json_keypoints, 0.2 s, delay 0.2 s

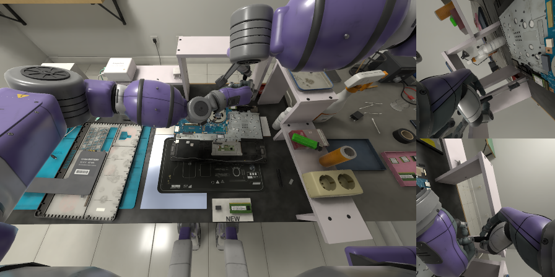R 557 -123 203, 23 -53 -81, 92 39 1, 7, tips 14 37 124, 24 58 125, 6 59 124, -11 43 56. L 566 -125 146, 95 -29 -15, 29 96 -5, 9, tips 18 -30 106, 18 -64 108, 6 -44 74, -10 -40 66. Base. Head 0 63. Camera 164 0 501, 46 0 -89, 0 -100 0
{"right": {"points": [529.7, -58.7, 300.6, 545.1, -128.0, 202.9, 569.7, -117.7, 203.1], "thumb": [14.1, 37.1, 123.7], "index": [24.0, 58.1, 124.6], "middle": [5.8, 59.5, 124.1], "ring": [-10.8, 42.8, 56.1]}, "left": {"points": [452.1, -90.3, 163.8, 569.7, -111.6, 145.5, 561.5, -139.0, 146.9], "thumb": [17.8, -30.3, 106.2], "index": [17.7, -64.3, 108.3], "middle": [6.3, -43.6, 74.1], "ring": [-10.4, -39.9, 65.6]}, "base": [0.0, 0.0, 0.000], "head": [-0.001, 1.099]}

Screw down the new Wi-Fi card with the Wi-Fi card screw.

{"right": {"points": [582.9, -55.8, 297.4, 548.7, -117.4, 199.7, 567.3, -124.8, 199.9], "thumb": [21.1, 58.2, 114.6], "index": [22.4, 50.3, 122.1], "middle": [5.5, 50.7, 120.3], "ring": [-10.3, 42.5, 56.0]}, "left": {"points": [452.2, -90.4, 162.7, 569.7, -111.7, 144.1, 561.4, -139.2, 145.6], "thumb": [17.9, -30.4, 106.2], "index": [17.7, -63.7, 108.2], "middle": [6.2, -43.9, 73.6], "ring": [-10.4, -39.9, 65.7]}, "head": [-0.002, 1.097]}
